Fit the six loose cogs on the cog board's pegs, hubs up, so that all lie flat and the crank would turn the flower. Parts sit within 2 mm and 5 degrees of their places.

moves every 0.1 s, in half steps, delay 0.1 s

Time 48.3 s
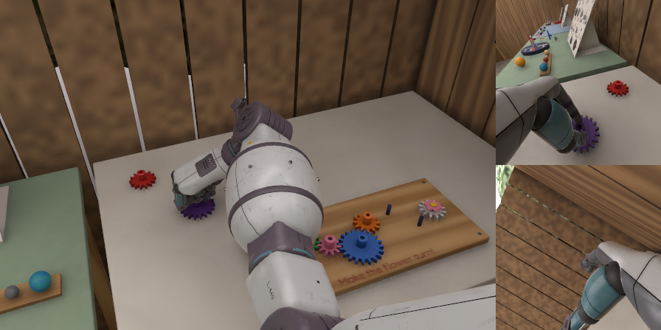C538 R619578428401491513514493599119t521486652i530630654m506630655e707627295 L469656425485593533591500542007t522463653i524427655m509445592e517607304

Lt501491498m500500496
Lm500500496
Lm500500496
L500492500m500500496
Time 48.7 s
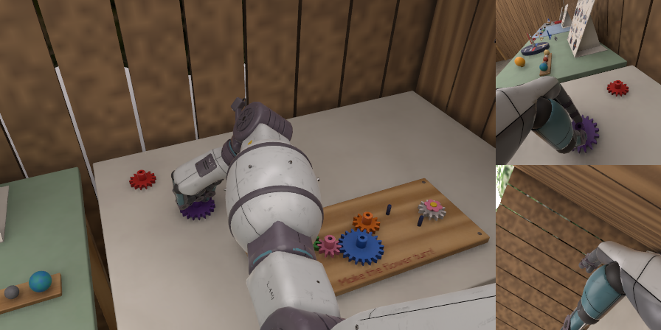C538 R619578428401491513514493599119t521486652i530630654m506630655e707627295 L469656425485593533591500542005t521462653i524427654m509446587e517607304

L500478500500502500500
L504456499500508500500m500500496
L510440498498514500500e474490483
L534430494500518500500m500500496e474492477
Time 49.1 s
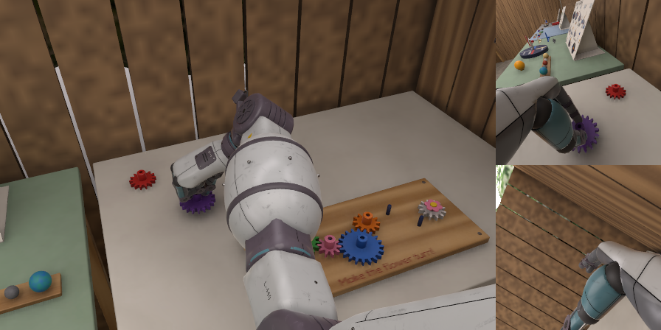C538 R619578428401491513514493599119t521486652i530630654m506630655e707627295 L469650425486593533592500539005t521462653i524427654m509446582e516607304

L564432492500518500500e488500476
L591454487500518500500e504512474
L606478486500520498500i501508498m500498499e515520476
L613498484498520498500e521524477
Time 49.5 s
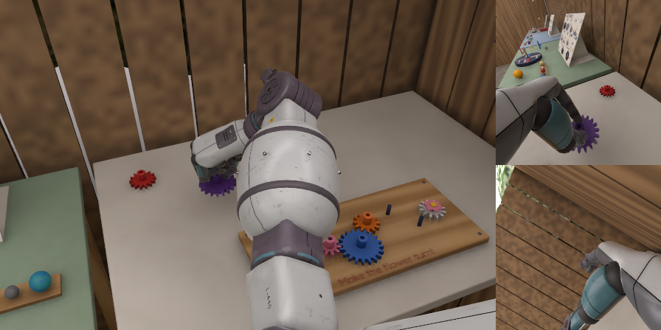C538 R619578428401491513514493599119t521486652i530630654m506630655e707626295 L484638424490593535596500526005t521462653i524427654m509446579e513607298

L614500486500518500500e524522480
L614500486500518500500e527520482
L616500486500520498500e527518486
L616502486500520498500e528518487
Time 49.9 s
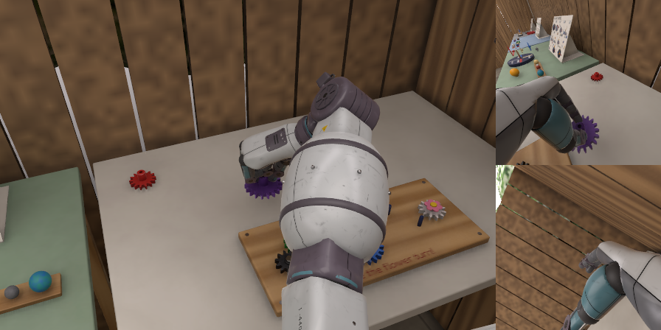C538 R619578428401491513514493599119t521486652i530630654m506630655e707626295 L508638421495593536599501513006t521462653i524427655m509444579e518612294

L613502484500518498500e528518489
L614500486500518498500e529518493
L614500486500520498500e532516497
L614502486500520498500e533516499
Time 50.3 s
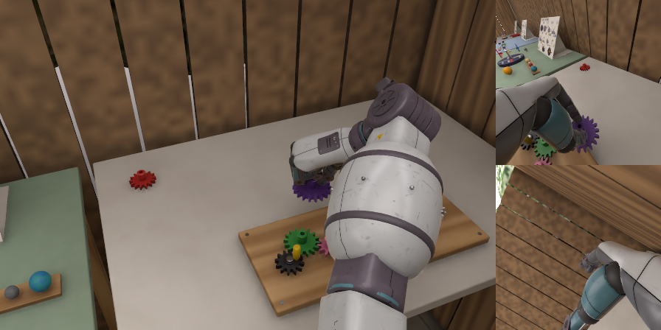C538 R619578428401491513514493599119t521486652i530630654m506630655e707626295 L533638418500593536600500499006t521462653i524427655m509444579e524615292

L614500486500520498500e535514500
L611502485500518500500e535514502
L608504486500518500500e533512503
L590516488500518498500
